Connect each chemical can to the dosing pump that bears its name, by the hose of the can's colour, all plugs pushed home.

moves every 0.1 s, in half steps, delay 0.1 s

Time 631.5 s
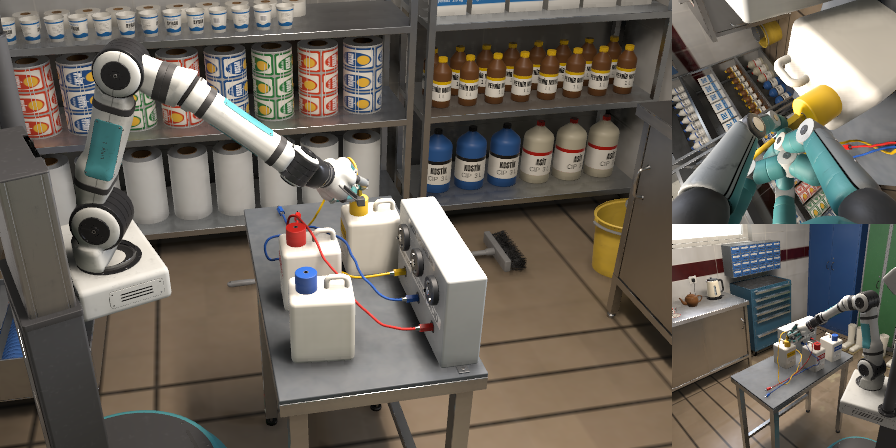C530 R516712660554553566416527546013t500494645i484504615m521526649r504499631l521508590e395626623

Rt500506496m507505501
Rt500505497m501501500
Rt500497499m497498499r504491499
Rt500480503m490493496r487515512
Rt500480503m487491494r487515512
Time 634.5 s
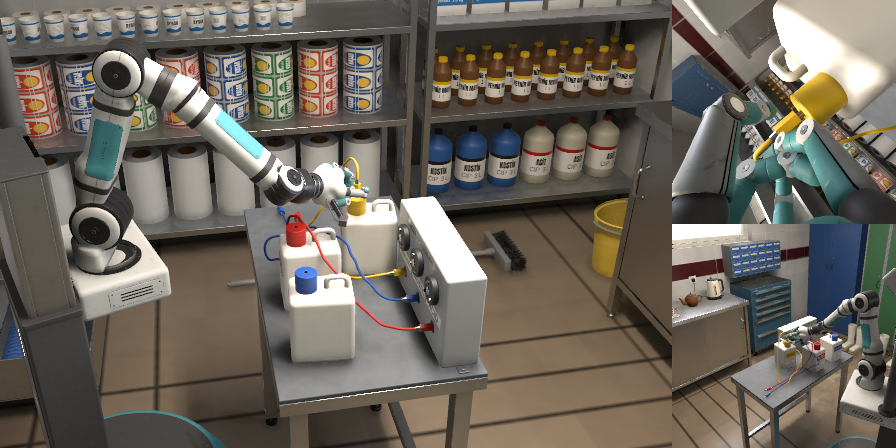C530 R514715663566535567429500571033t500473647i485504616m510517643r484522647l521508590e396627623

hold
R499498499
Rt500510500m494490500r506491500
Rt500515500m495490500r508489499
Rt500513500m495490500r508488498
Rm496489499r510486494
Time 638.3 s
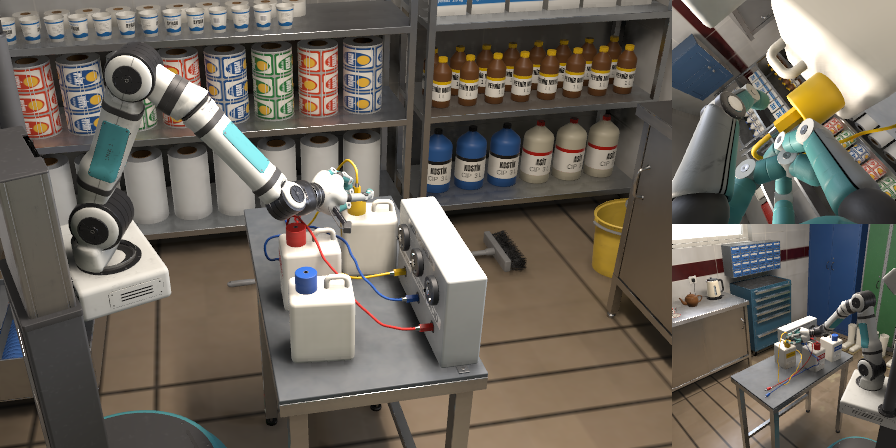C530 R513716662562526574423502564043t500462649i485504616m515522650r485519645l521508590e402628622

Rt500514495m499499497
Rt500507497
Rt500502500m500499499
hold
Rt500498502
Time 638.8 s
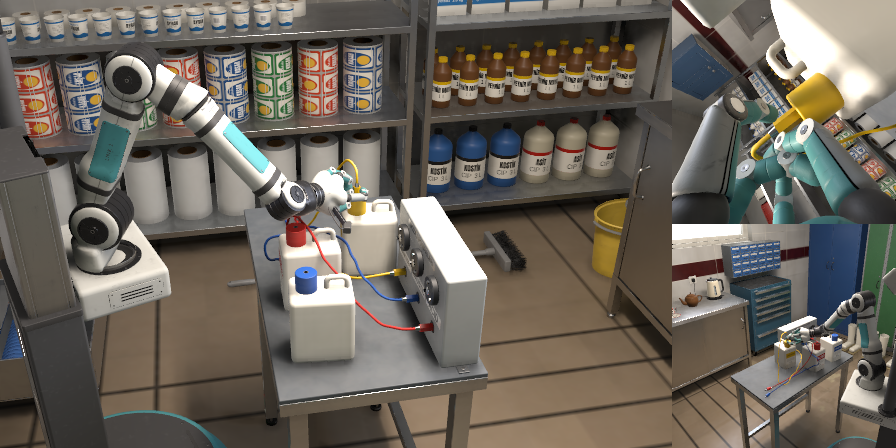C530 R513716662562526574423502564035t500476645i485504616m515521647r484522646l521508590e402628622

Rt500498502
R497496497
R490494490
R479488478
R470478465
R462468456
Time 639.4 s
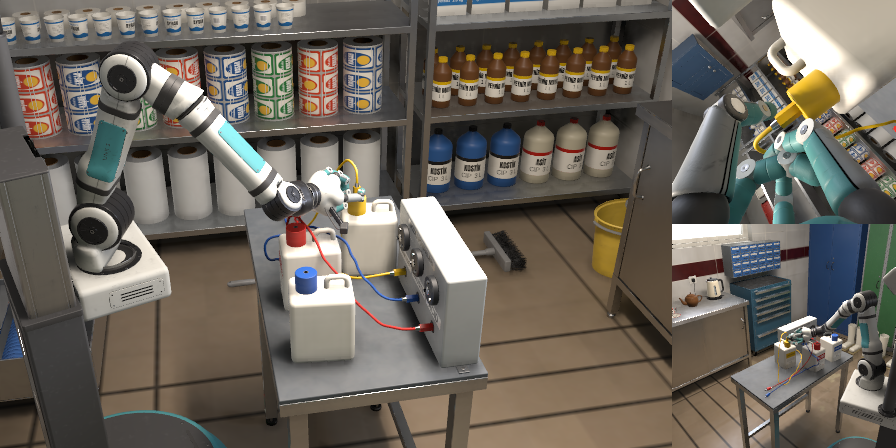C530 R510713658562526574423502564037t500474647i485504616m516521647r484522646l521508590e397627621

R460456455
R466450461
R480466475
hold
hold
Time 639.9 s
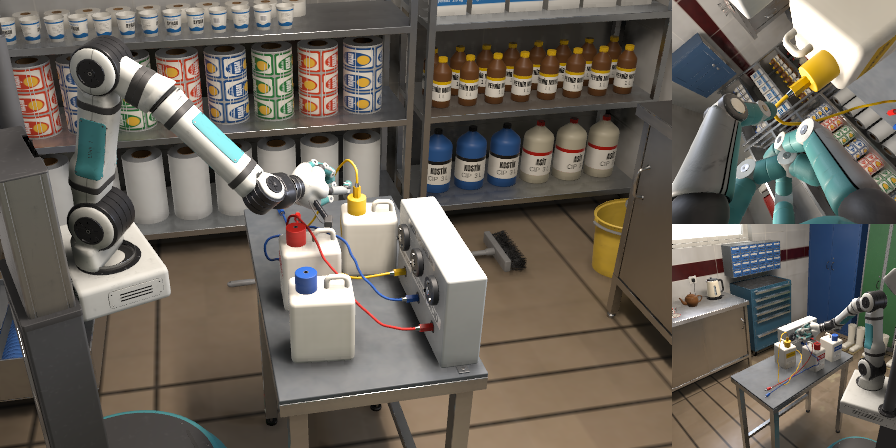C530 R503705650562526574423502564037t500474647i485504616m516521647r484522646l521508590e387625621

hold
hold
hold
B496500500
B485502500
B470504500
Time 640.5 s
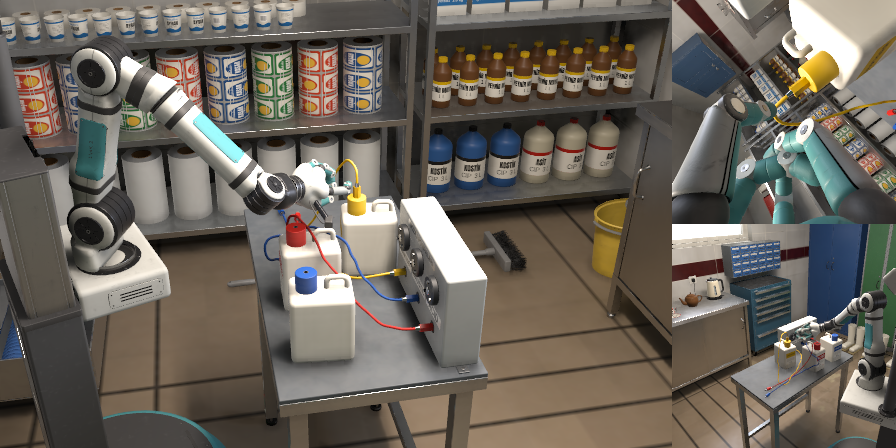C530 R502705650562527574423502564037t500474647i485504616m516521647r484522646l521508590e385625620

B456506500
B447507501
B444507501
B447507501
B455506500
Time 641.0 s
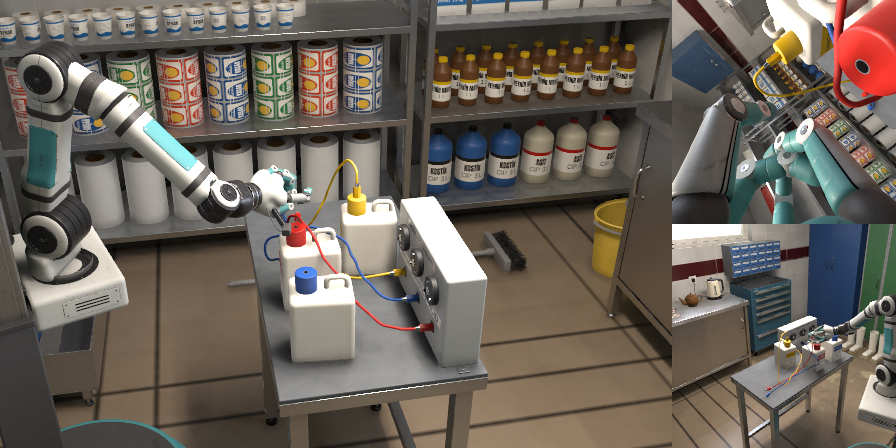C530 R478705640562526574423502564037t500474647i485504616m516521647r484522646l521508590e364625612

B467504500
B482502500
hold
hold
hold
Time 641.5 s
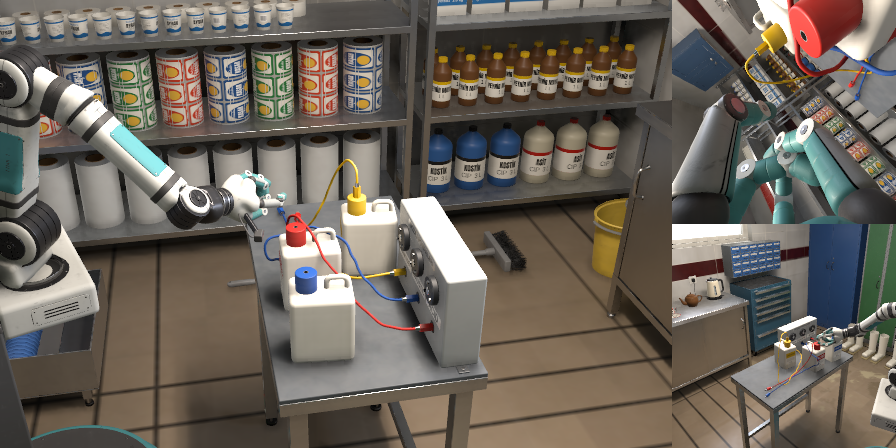C530 R467705636562526574423502564037t500474647i485504616m516521647r484522646l521508590e350625606

hold
hold
hold
hold
hold
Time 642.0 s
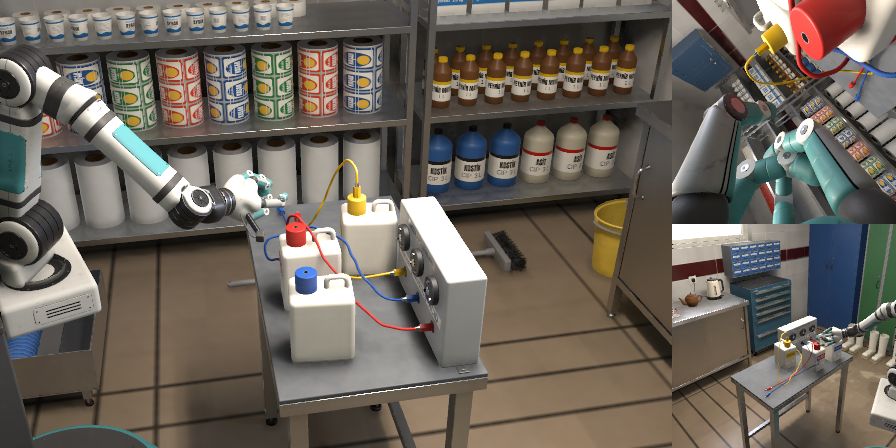C530 R467705636562526574423502564037t500474647i485504616m516521647r484522646l521508590e351625607

R498500518489492494500
R499504537478480485500
R504514548465468478500
R511526553456458470500
R517530556453452465500
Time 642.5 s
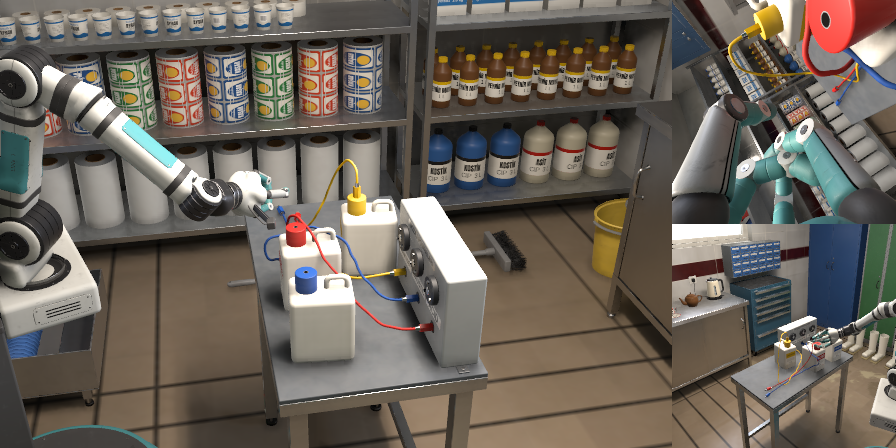C530 R468708646550536579414528542037t500474647i485504616m516521647r484522646l521508590e355625607

R517532556454450463500
R515534557454448463500
R515534560456446462500
R514532561460444461500
R512532563463442463500
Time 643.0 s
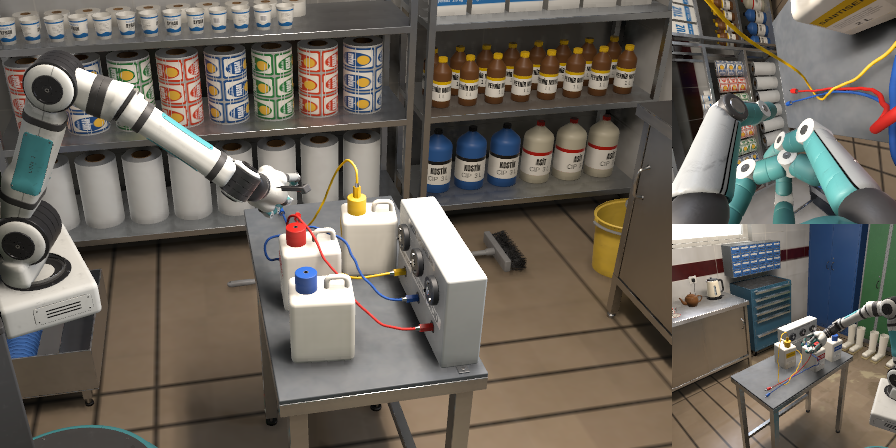C530 R471717661528554579422561486037t500474647i485504616m516521647r484522646l521508590e366629610

R512532565463440463500
R511532567466438464500
R508534570467436462500
R509536571470436462500
R509536571471436464500
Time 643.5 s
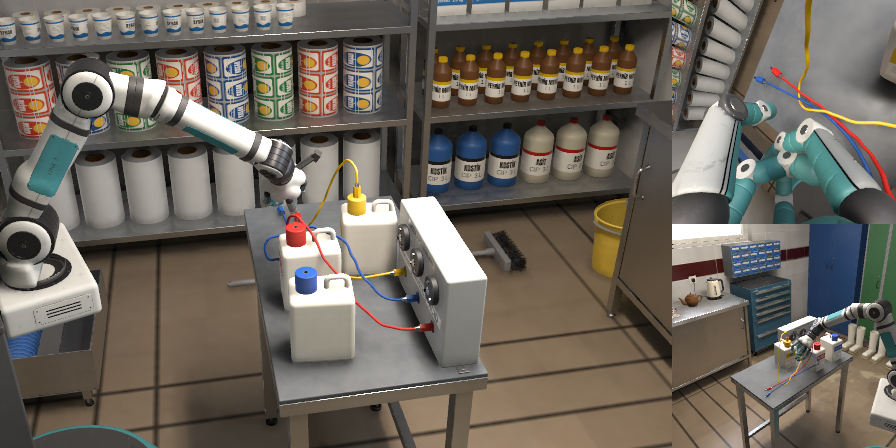C530 R474728679507573568472567431037t500474647i485504616m516521647r484522646l521508590e379635617

R508538570471434464500
R508540570473432465500
R508540570474432467500
R506538568474430469500
R502536567475428471500
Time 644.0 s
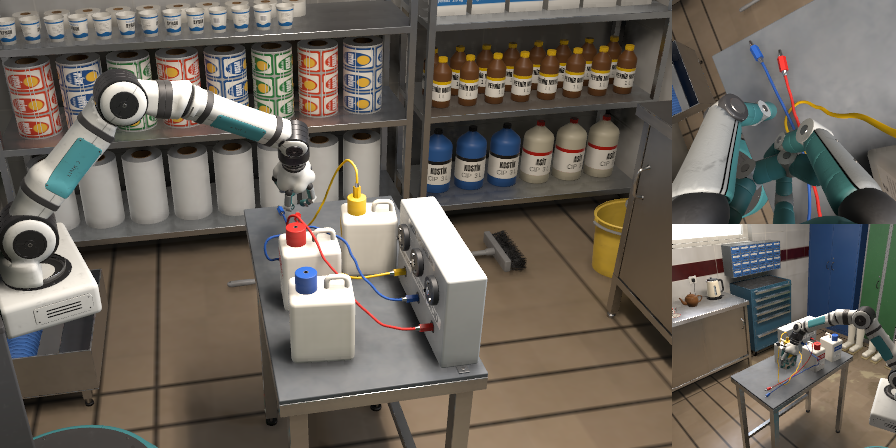C530 R476740700495589545548541423037t500474647i485504616m516521647r484522646l521508590e392647634

R502536564477428472500
R502536564477428475500
R501536562475426477500
R500538558475428477500
R497538552477436481500
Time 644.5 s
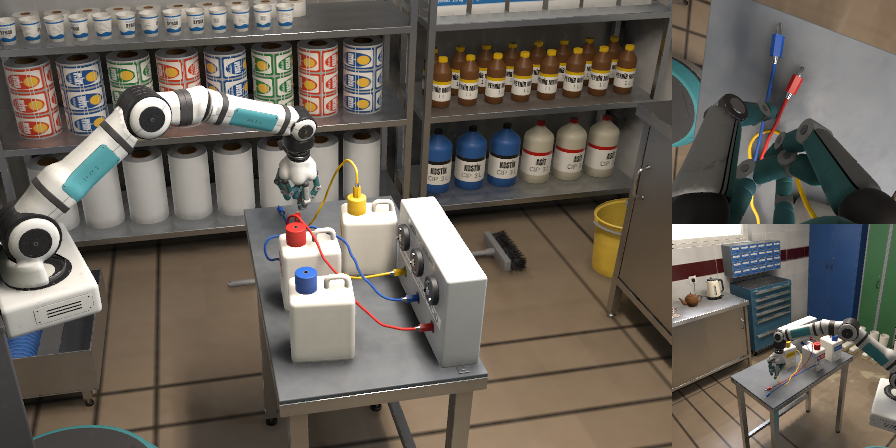C530 R477751716495598518594511468037t500474647i485504616m516521647r484522646l521508590e398663650

R497538544479444484500
R498538530485460490500
R497534517492476494500
R498520507497490497500
hold
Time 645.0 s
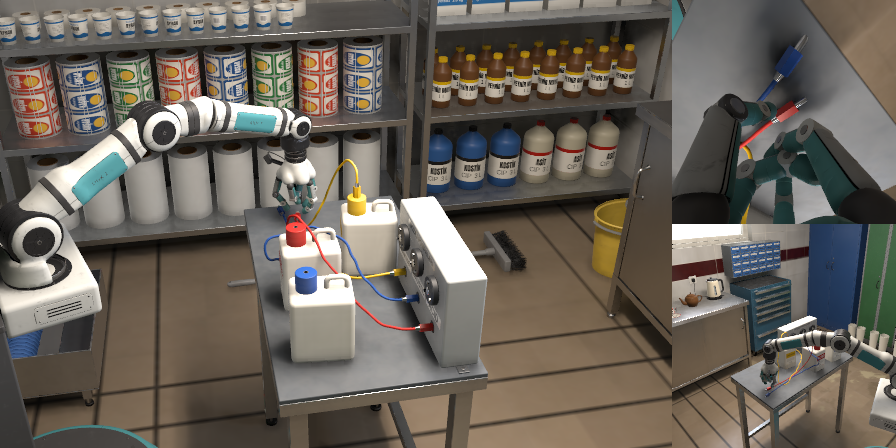C530 R476761724499600505600501500037t500474647i485504616m516521647r484522646l521508590e399673659

hold
hold
R502508496
R503518497
R501522499
R499522499
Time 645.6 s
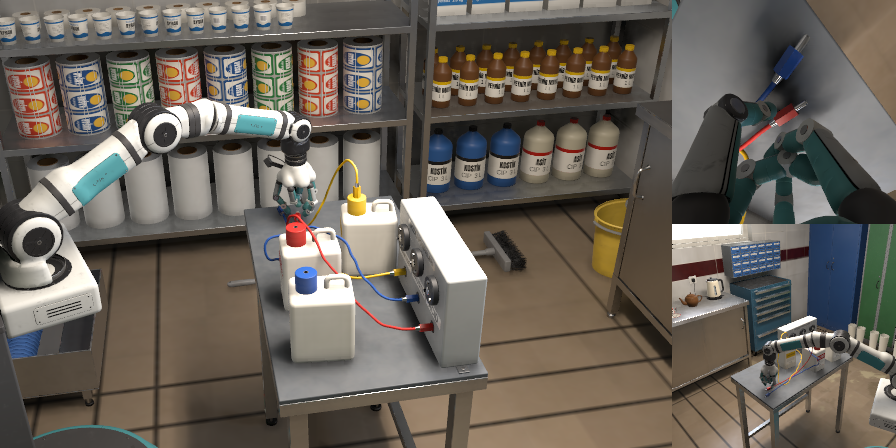C530 R477764724500600505600500499037t500474647i485504616m516521647r484522646l521508590e399675660

R497518497500500497500
R500512497
hold
hold
hold
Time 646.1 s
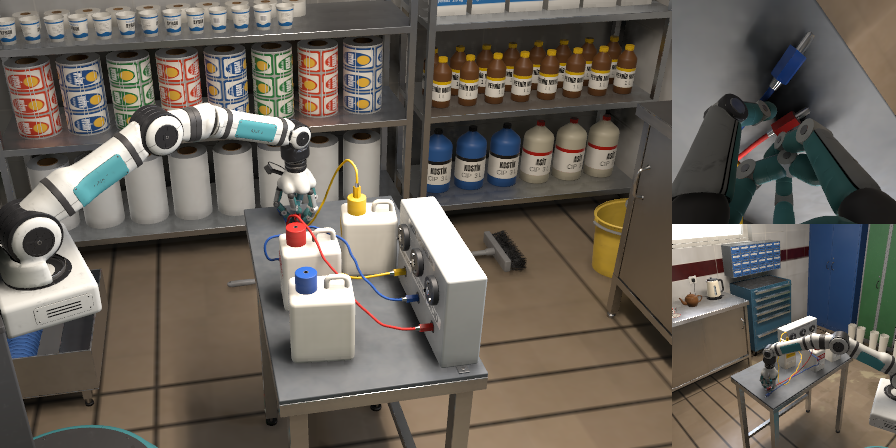C530 R477768724501600505600499499037t500474647i485504616m516521647r484522646l521508590e399676660

Rt500510500m494492500r506491501
Rt500512500m493491500r507491500
Rm493491500r507491500
Rm492489497r508490498
Rt500503499m492489496r507490498
Rt500506497m492488496r506490498
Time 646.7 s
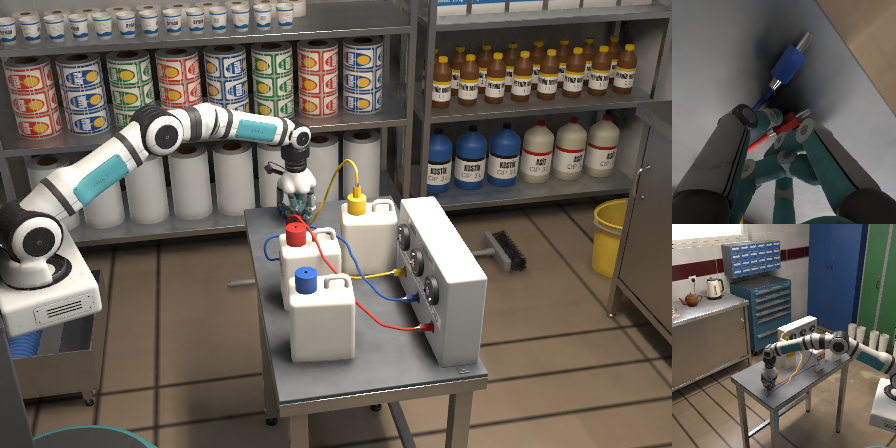C530 R477767724501600505600499499015t500483648i485504616m508512648r492513648l521508590e399676660

Rt500511494m492488495r506489497
Rt500517489m491487494r508487495
Rt500518488r508488494
Rt500519488
hold
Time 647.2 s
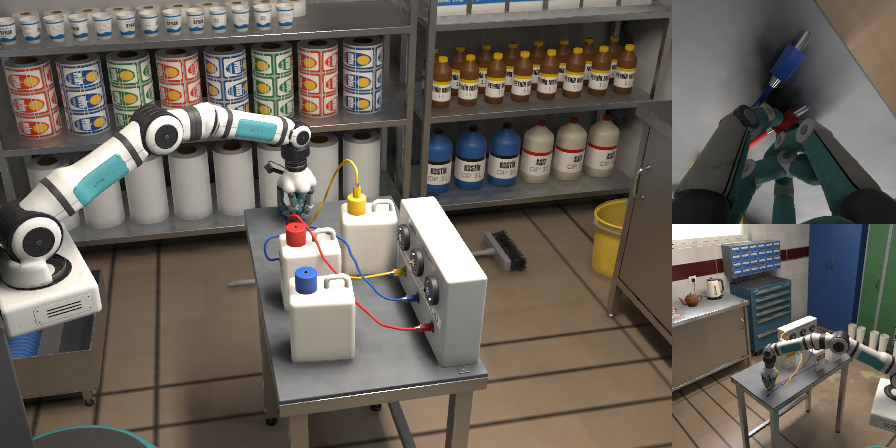C530 R477767724501600505600499499009t500485646i485504616m506509649r493510650l521508590e399675660

hold
R497488494503506503500
R499472487507512504500
R502458479511522506500
R504452472515532508500
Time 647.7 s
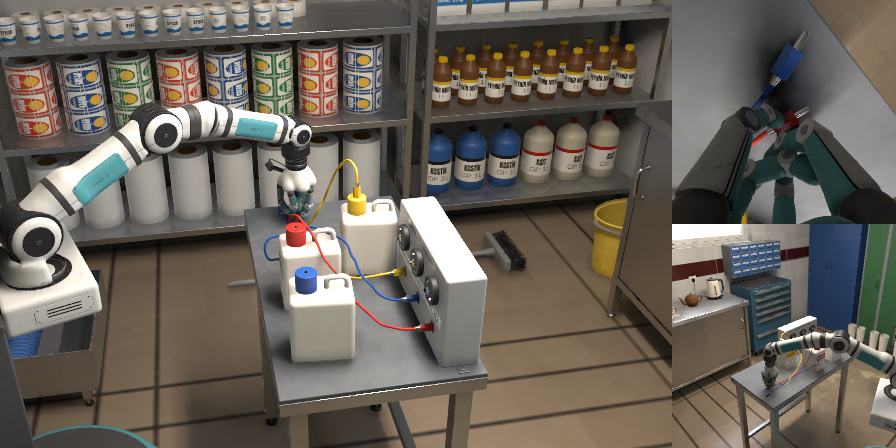C530 R477763723499600508600501493009t500487645i485504616m506510650r493511650l521508590e399671657

R504458469517534509500
R502466473514530509500
R501482483508518506500
hold
hold
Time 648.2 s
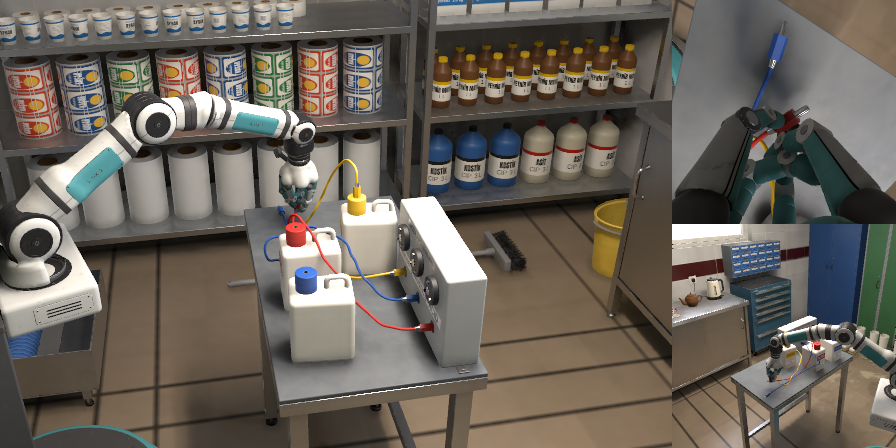C530 R478755717496598520595510470009t500487645i485504616m506510650r493511650l521508590e398664651

hold
hold
R497508506494490497500
R495520515489478494500
R495528521488474493500
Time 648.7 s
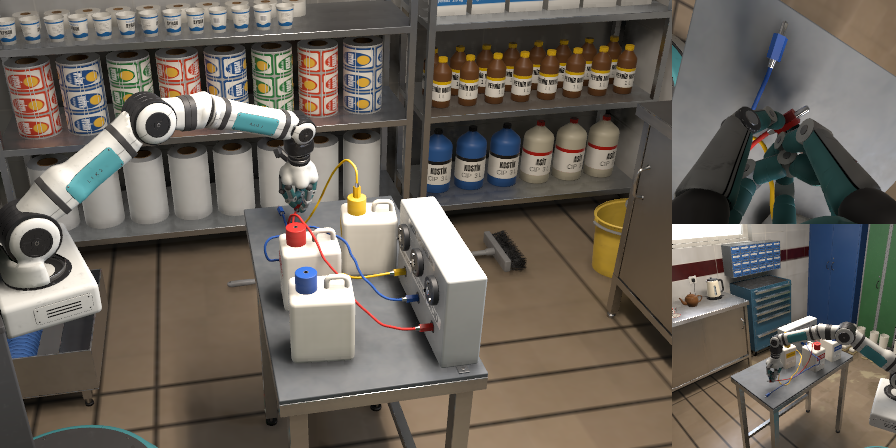C530 R478756718497598518596508473009t500488645i485504616m506511650r493511650l521508590e399665652

R497526520488474493500
R497524520488474493500
R495524518489476494500
R495524510493484496500
R499520501
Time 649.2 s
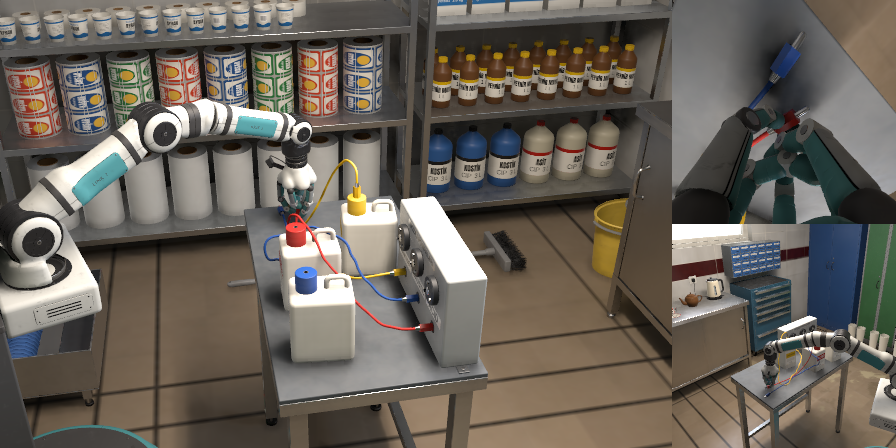C530 R477765724500600505600500497009t500487645i485504616m506511650r493511650l521508590e399675660

R500512497
hold
Rt500504496
Rt500501497
Rt500485500m502502500r497504501
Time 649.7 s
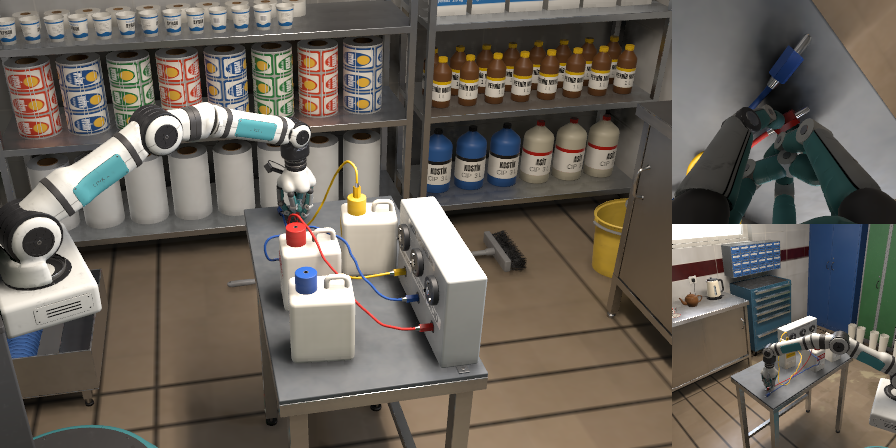C530 R477767724501600505600499499009t500487645i485504616m506510650r493511650l521508590e399676660

Rt500480501m506510501r494510501
Rt500480500m505511501r495511501
Rt500492498m506510501r494510501
Rt500507496m507509500r494509500
Rt500512497m504504499r493509499
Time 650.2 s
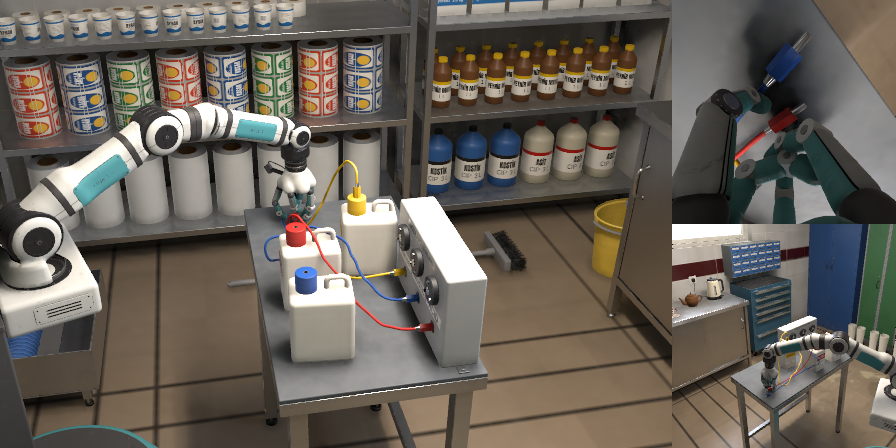C530 R477767724501600505600499499036t500465645i485504616m511517650r488518650l521508590e399676660

Rt500508500r493509499
Rt500500503m501500498r497502498
Rt500499503m501501498r501498498
Rt500499502
Rr502497499
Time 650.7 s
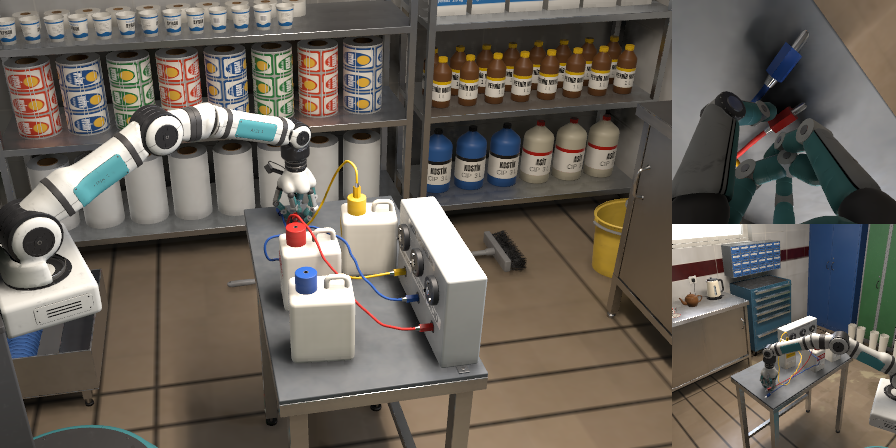C530 R477767724501600505600499499038t500473646i485504616m515521647r483524648l521508590e399676660

hold
hold
R492500497500496494500
R484502498502494490500
R487500498500496492500
R494500497
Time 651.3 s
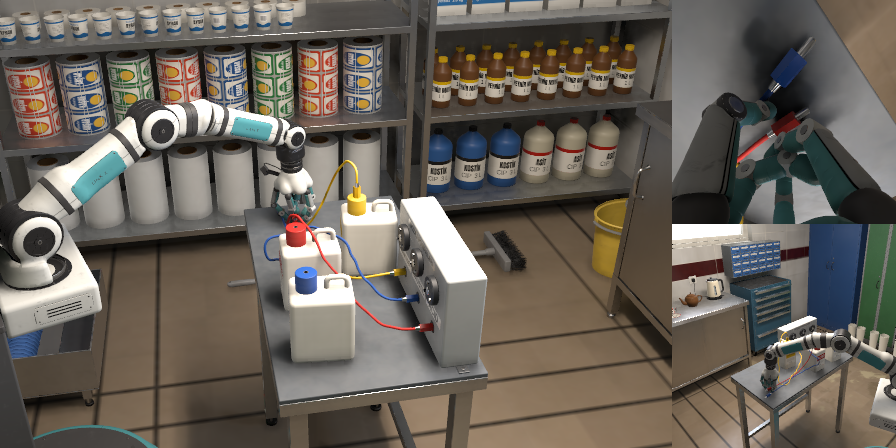C530 R475767724505600505600494501037t500473646i485504616m515521647r484522647l521508590e397671660

hold
hold
Rm494492500r506491500
Rt500510500m494491500r507491500
Rt500517500m493491500r507491500
Rm493490498r508489497
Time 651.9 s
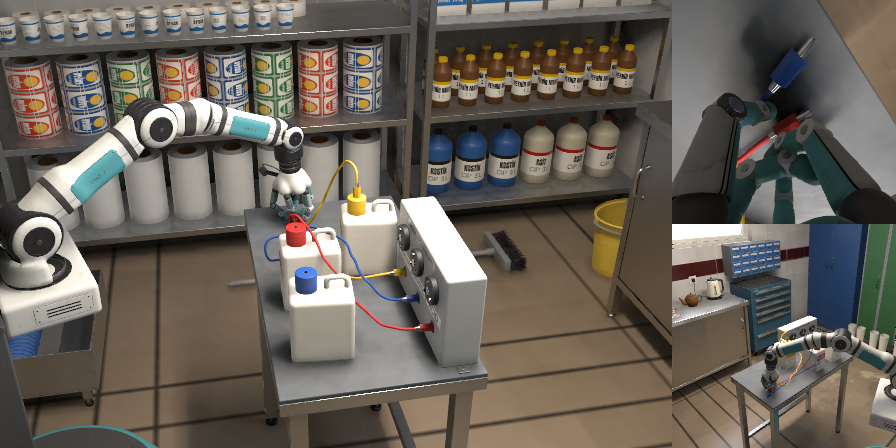C530 R475768724506600505600494501028t500475646i485504616m512517647r488517648l521508590e397671660

Rm492489497r508488496
Rm493488496
Rm493487495r507486494
Rm492485493r507485493
Rt500509496m492487493r506487494
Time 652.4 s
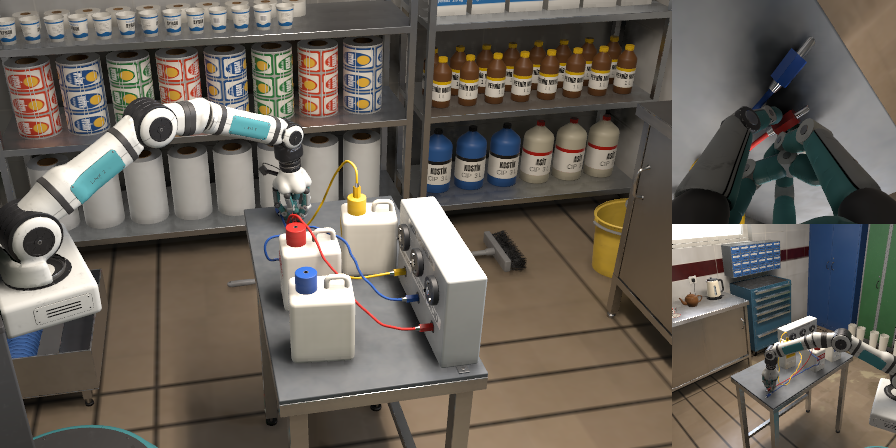C530 R475767724506600505600494501013t500482650i485504616m507510648r493511648l521508590e397671660

Rt500510496m493488493r506489494
hold
hold
R497490494503506503500
R499474487507512504500
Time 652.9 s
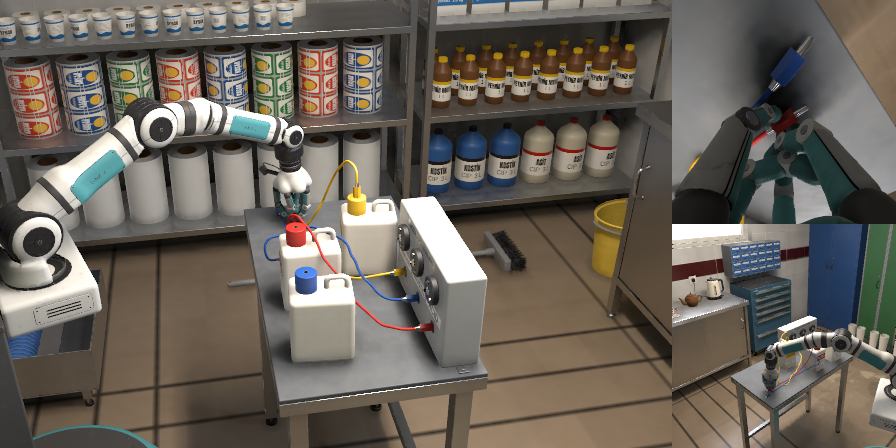C530 R475766724505600506600495500009t500481651i485504616m506507648r494508648l521508590e397671659

R502458479513522505500m494491494
R502452470518532508500m494491494
R504456469518534510500
R504466472514530509500
R501480483508518506500
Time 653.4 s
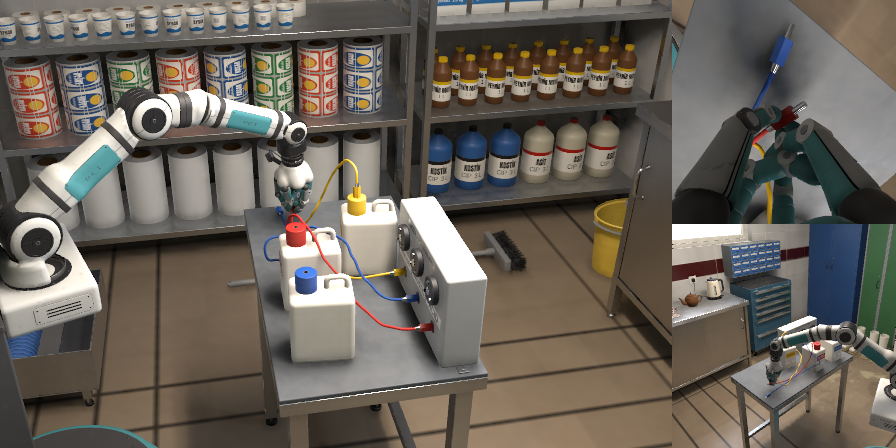C530 R476756718501598518597504474008t500482651i485504616m506505647r494506647l521508590e396661651

Rm493492494
hold
hold
R501508507494488497500
R501516516489478494500
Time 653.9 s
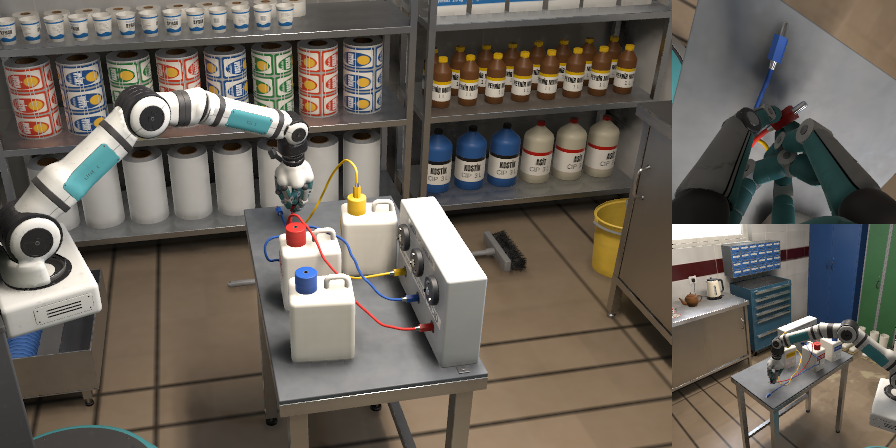C530 R476756718501598518597504475008t500482651i485504616m506505647r494506647l521508590e396662652

R501522521486474491500
R501520518486472491500
R501520518488472493500
R502520517488476493500
R498520510492484494500
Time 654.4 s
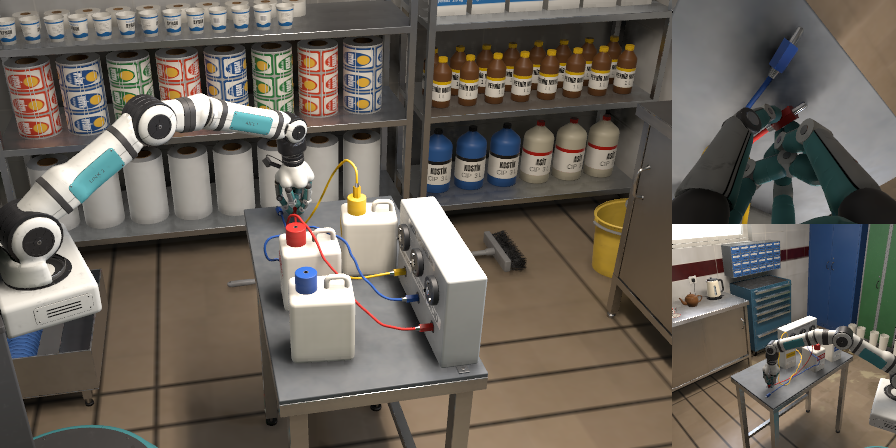C530 R477762723505600506600495499008t500482651i485504616m506505647r493506647l521508590e397670659

R499518501
R500512497
R500510497
hold
hold
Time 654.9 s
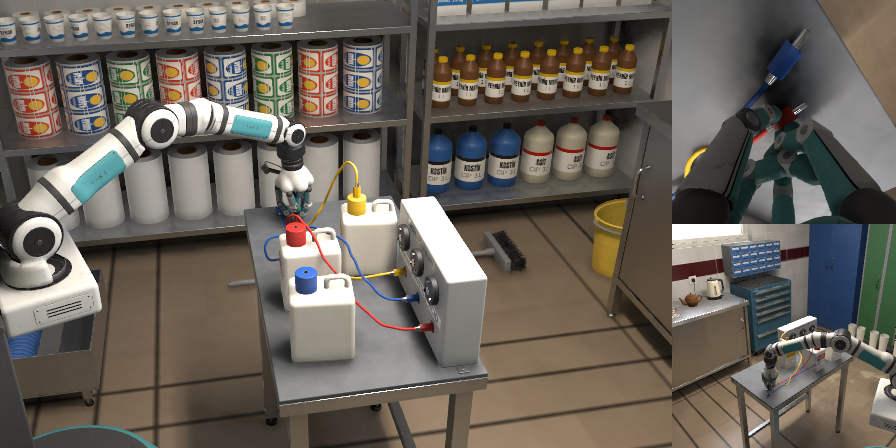C530 R477766724506600505600494502008t500482651i485504616m506506647r493506647l521508590e397672660

hold
Rt500488499m505510501r494509501
Rt500482499
Rt500480500m505510501r494510501
Rt500487498m506510500r494510500
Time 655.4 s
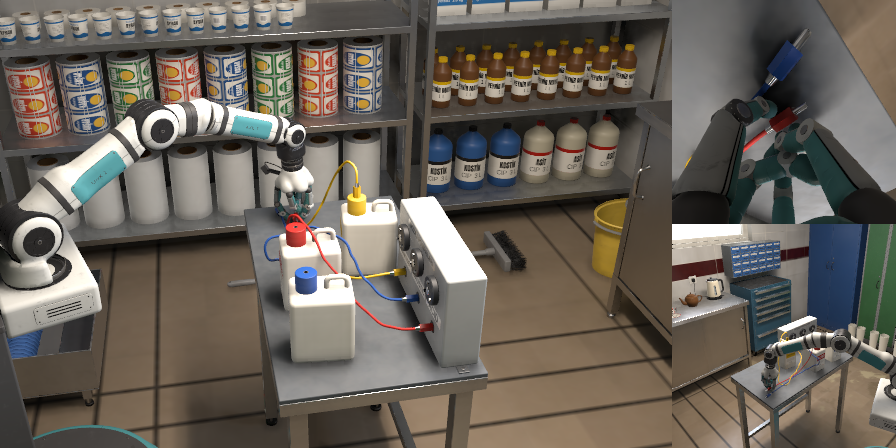C530 R477766724506600505600494502029t500467650i485504616m510513648r489513648l521508590e397672660

Rt500505496r496507499
Rt500512496m503504499
Rt500513497m502502499r499502499
Rt500508499r500501500
Rt500503500
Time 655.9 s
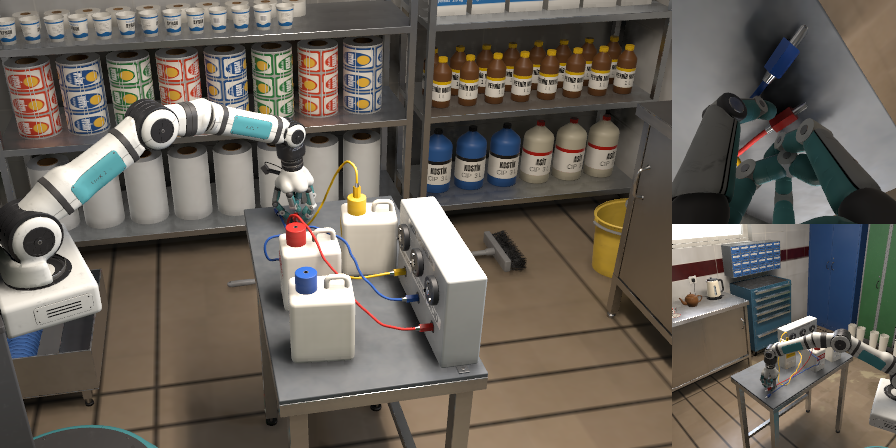C530 R477766724506600505600494502033t500475645i485504616m514519646r485520646l521508590e397672660

Rt500500501
hold
hold
R494502500497498506500
R492506500494498511500
R493510498
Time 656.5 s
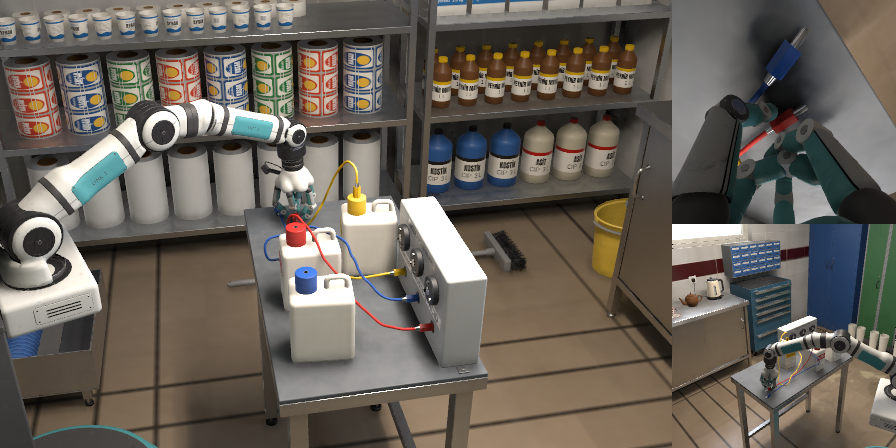C530 R476767724502600503600498503033t500475646i485504616m514520646r485520647l521508590e399675661

R497508497500500503500
R497504497
hold
Rt500501500
Rt500502499r500499500
Rt500512499m494491500r506491500
Rt500517499m493491500r507491500
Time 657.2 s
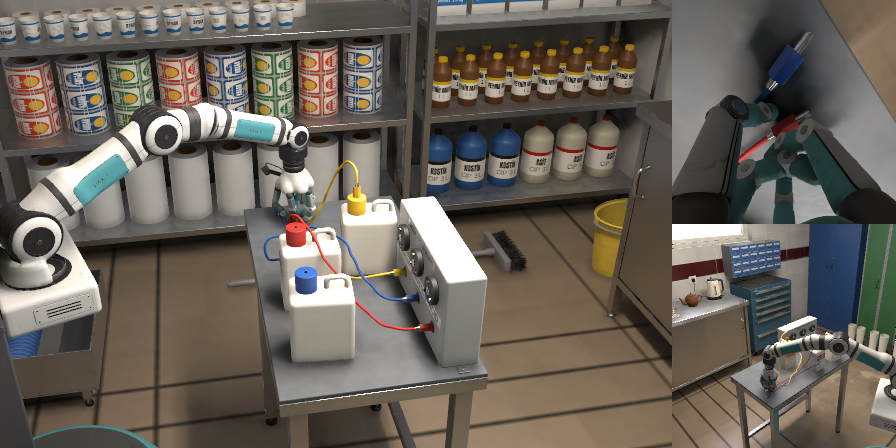C530 R476768724501600503600499503032t500477646i485504616m514519646r486520646l521508590e399676661

Rt500511500m493491500
Rt500505500m493491499
Rt500505498m494491499
Rt500506496m493489498
Rt500510492m493487495r503495499
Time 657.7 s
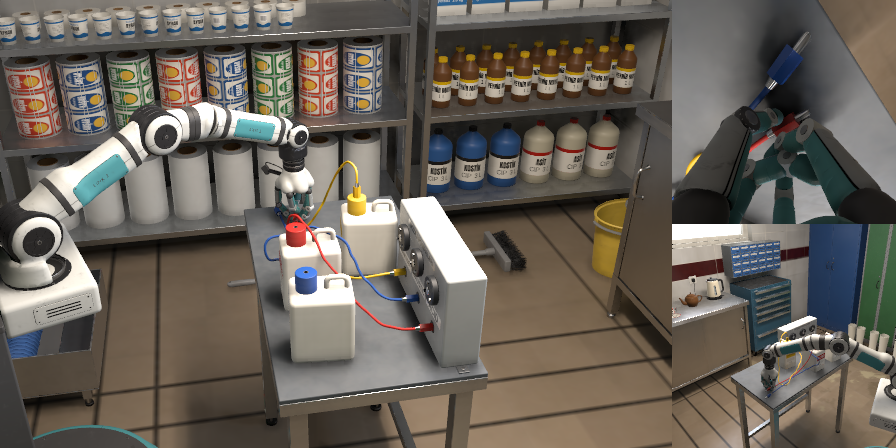C530 R476767724501600503600499503017t500484649i485504616m509514650r491514648l521508590e399676661

Rt500508493m494488495r502495499
Rr502495500
hold
hold
hold
